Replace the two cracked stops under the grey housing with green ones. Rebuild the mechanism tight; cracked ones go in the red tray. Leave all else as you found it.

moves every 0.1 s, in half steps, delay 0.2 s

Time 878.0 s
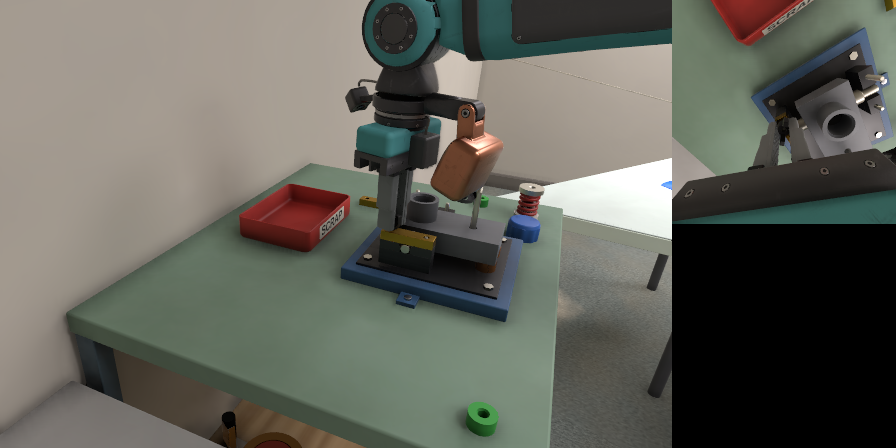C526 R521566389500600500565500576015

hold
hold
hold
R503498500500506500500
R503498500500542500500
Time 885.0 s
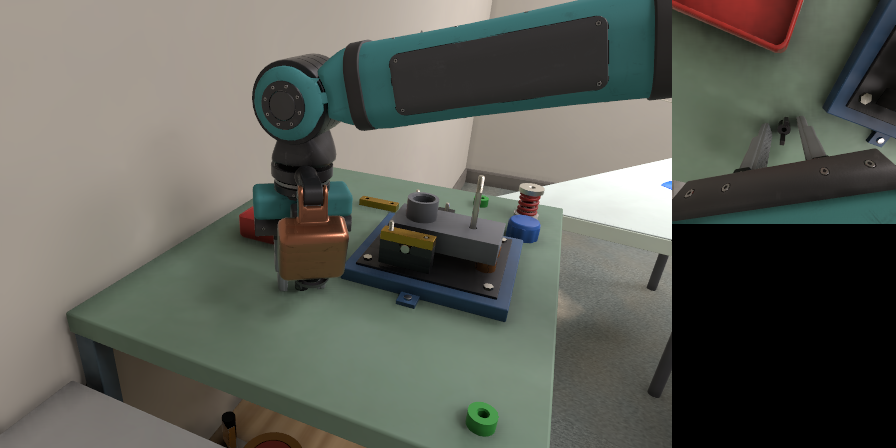C526 R493584380500600500598500518036

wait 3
R504496501
hold
hold
R502482500
R502466500
R504434501
R512410502500504500540
R535388508500516500540
R565382514500532500536
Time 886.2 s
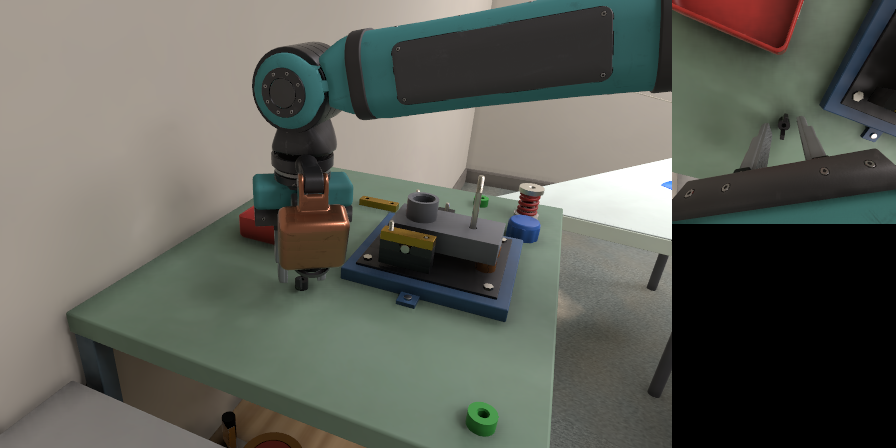C526 R493579380500600500598500518036

R600392520500550500500
R624412525500562500500
R633444528500568500500
R628472526500564500500
R599494520500550500500
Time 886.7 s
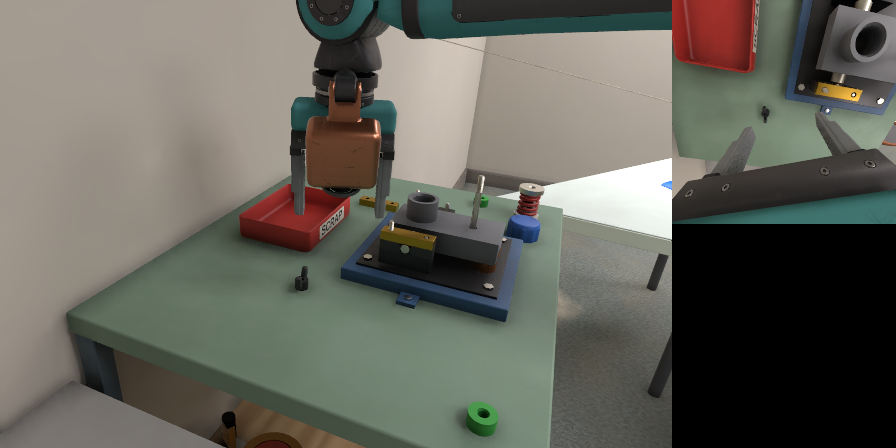C526 R510556383500600500599500488084

R565506511500534500500
R534526505
R513546501
R504552500
R503544501
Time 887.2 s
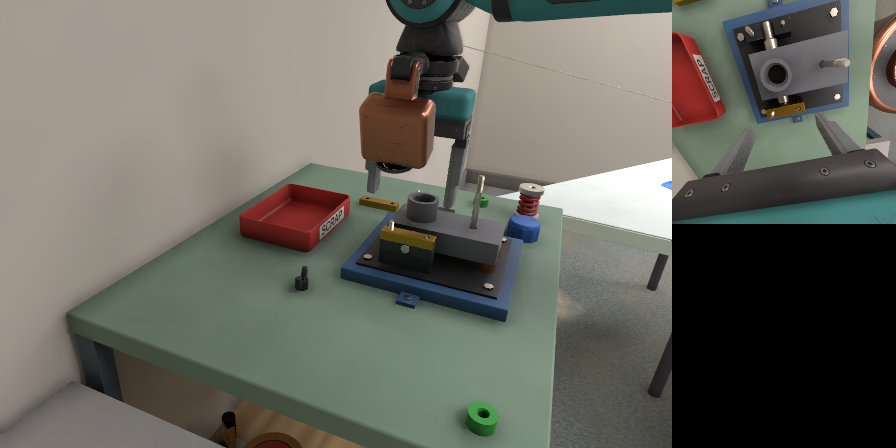C526 R526557387500600500592500460084

R502526499
hold
hold
hold
R502508499
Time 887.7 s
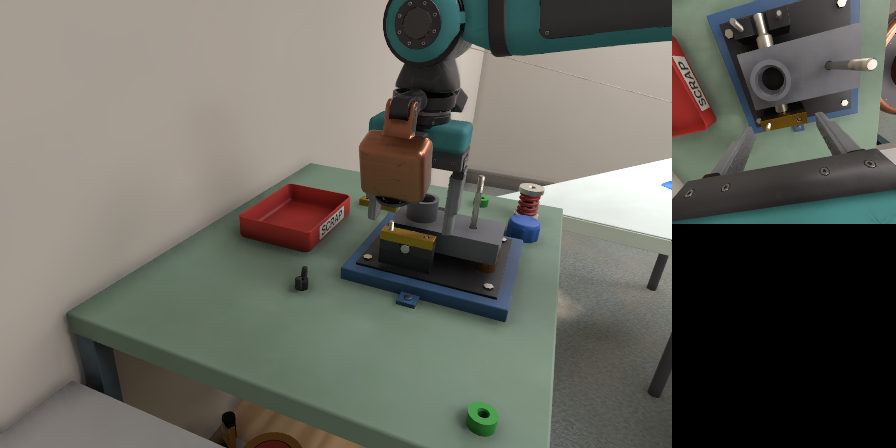C526 R526564387500600500592500460084

R502520499
R502528499
R503526501
R503518501
hold
R502500499
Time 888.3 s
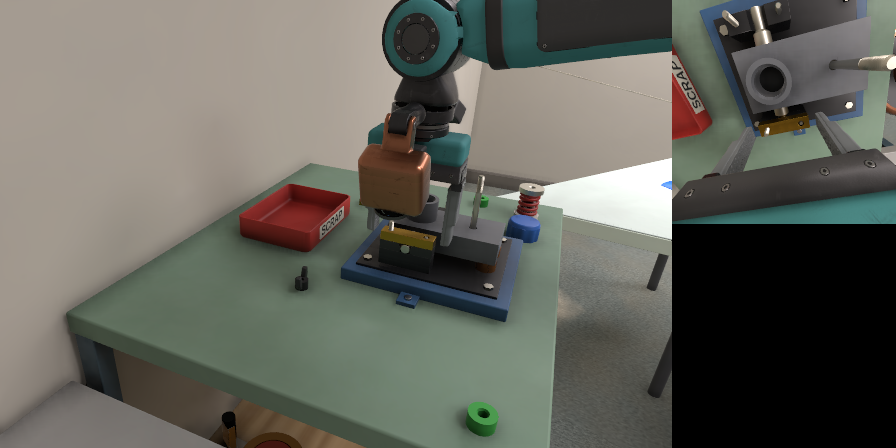C526 R526569387500600500592500460084

R502496499500500500472
hold
hold
hold
hold
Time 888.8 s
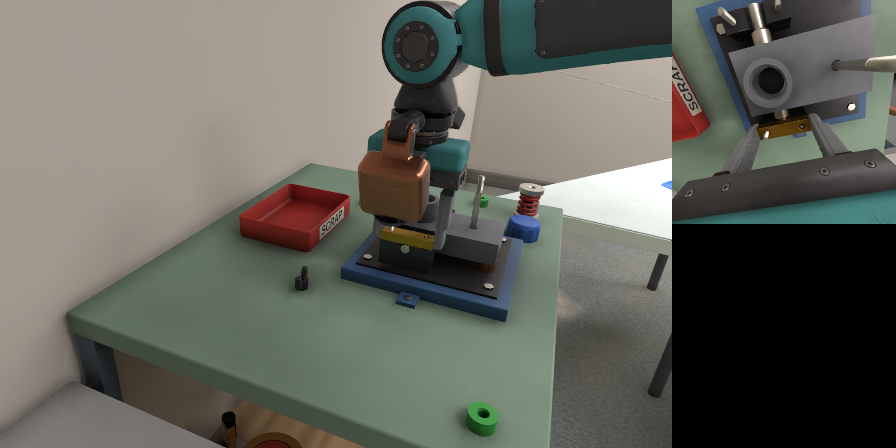C526 R526570387500600500592500460067

hold
R502484499
R502470499
R502446499
R502434499
R504440498
R505458496
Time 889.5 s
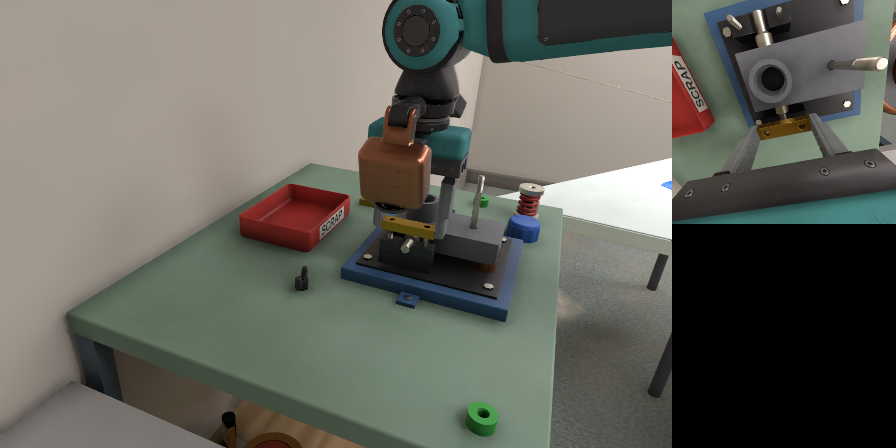C526 R526565387500600500592500460068

R516480482
R531494460
R555516430
R573540402
R584572389
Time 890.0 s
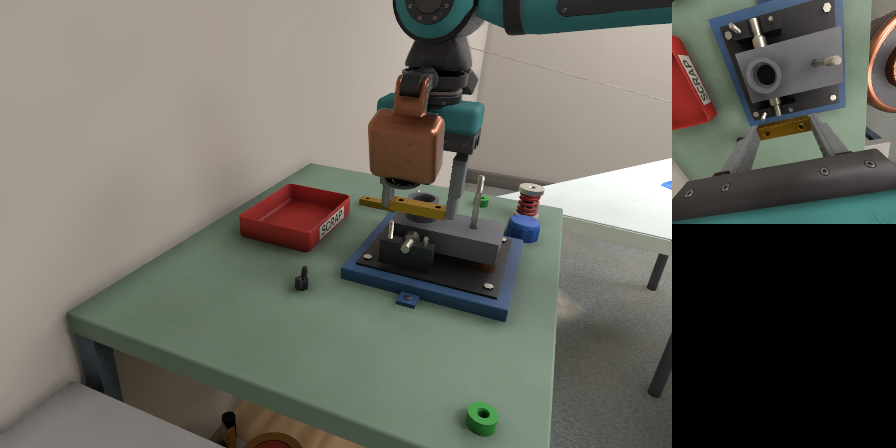C526 R530559381500600500592500460068

R586596388
R569602409
R550594435
R526568465
R513546485
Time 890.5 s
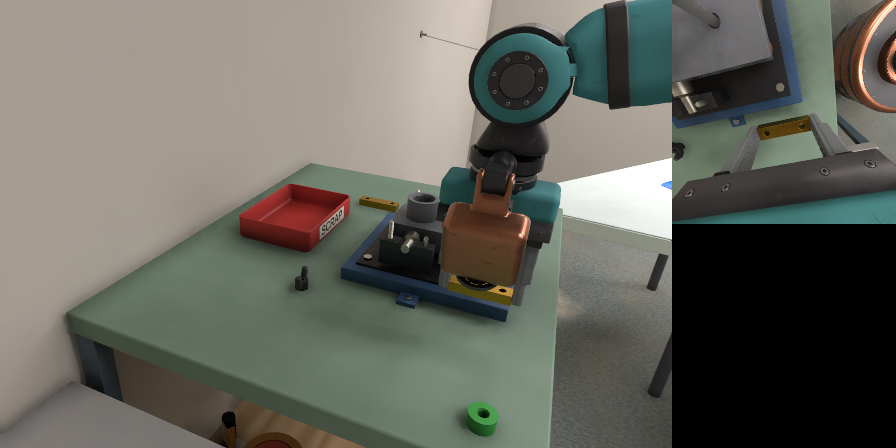C526 R545575362500600501592500460068

R505522496
hold
hold
hold
R502498499500500500516
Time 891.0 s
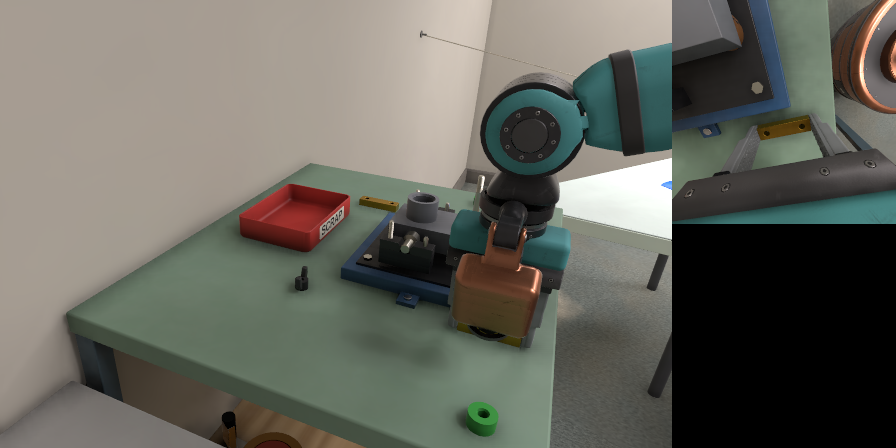C526 R547584359500600500592500460068

hold
hold
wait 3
R503482501
R503464501
R501432502500504500500
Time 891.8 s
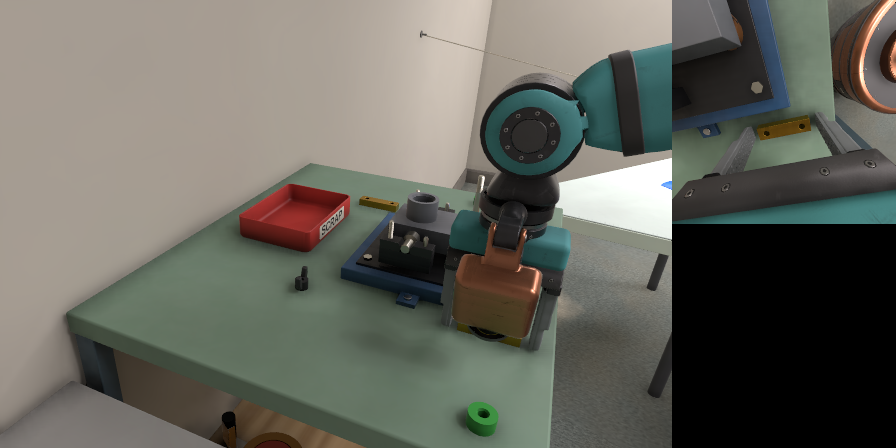C526 R547584359500600500592500460084

R501406506500510500495
R498388525500530500500
R495378546500554500500
R490378573500584500500
R487378590500606500500
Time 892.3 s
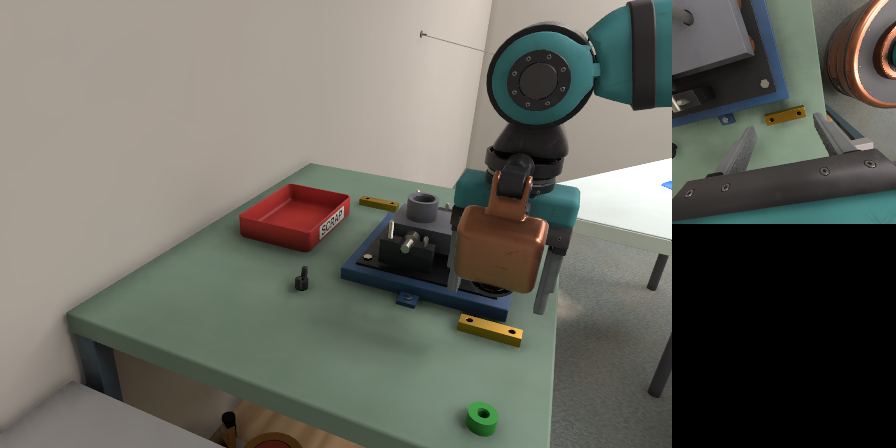C526 R547570360500600500589500455079

R486384601500618500500
R485396603500622500500
R486434605503622499500
R485482602503620499500
R487540593502610498500
